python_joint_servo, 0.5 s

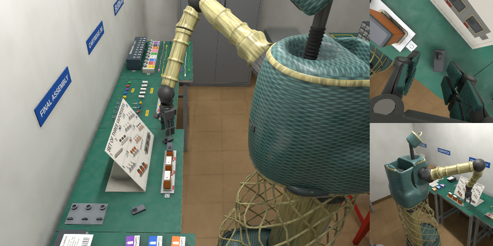R joints 131 58 0 123 -101 -35 34, 489 -464 105, 0 0 -100, 35 -94 0, 50. Torso joints 811. Base. Camera 535 809 1104, -9 -79 -60, -99 11 0
arm.servo_j([2.290, 1.010, 0.008, 2.149, -1.767, -0.612, 0.585])
arm.gripper.move(0.050)
torso.move(0.811)
base.move(0.000, 0.000, 0.000)

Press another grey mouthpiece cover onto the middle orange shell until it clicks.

arm.servo_j([2.179, 0.992, 0.009, 2.073, -1.815, -0.522, 0.366])
